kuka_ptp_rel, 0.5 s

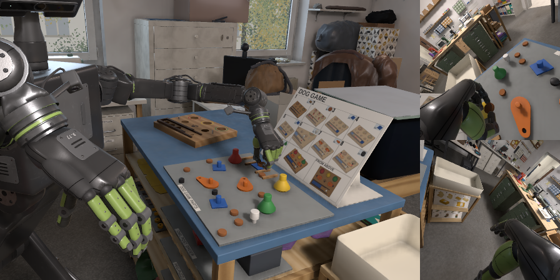R joints 57 72 -17 130 -101 103 -135, 376 -317 258, 0 0 -100, 100 0 0, 96, tips 15 -12 123, 21 106 124, 4 106 125, -13 107 122, -28 104 102. L joints 67 62 -64 83 102 -64 -40, 532 323 75, 0 -1 -100, -60 80 -1, 9, tips 18 -30 106, 18 -63 107, 6 -44 68, -10 -41 61, -21 -40 55. Torso joints 414. Base. Camera 594 -638 526, -22 91 -36, 97 25 4

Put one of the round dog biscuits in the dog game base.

R: PTP_REL {A1 0.02, A2 -0.09, A3 -0.09, A4 -0.11, A5 -0.10, A6 0.00, A7 -0.07}
L: PTP_REL {A1 -7.87, A2 17.95, A3 2.33, A4 6.46, A5 2.56, A6 8.79, A7 7.12}
L: GRIP(7.3)
